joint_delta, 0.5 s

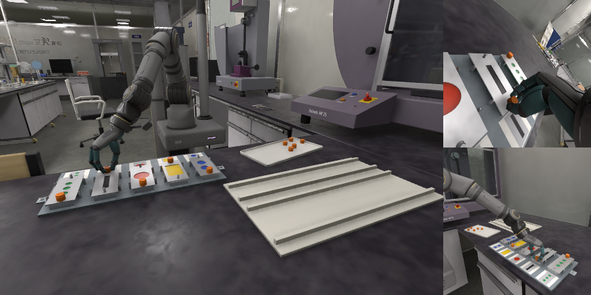R joints 22 30 -7 101 126 -29 -93, 481 -304 837, 2 -7 -100, 34 -94 7, 11, tips 13 27 104, 18 51 105, 3 50 105. Torso joints 460. Base. Camera 1146 -219 1112, -87 34 -35, 37 93 -1

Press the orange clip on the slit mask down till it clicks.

R501495503500503496495501t500499500i500501500m500501500 B500500500
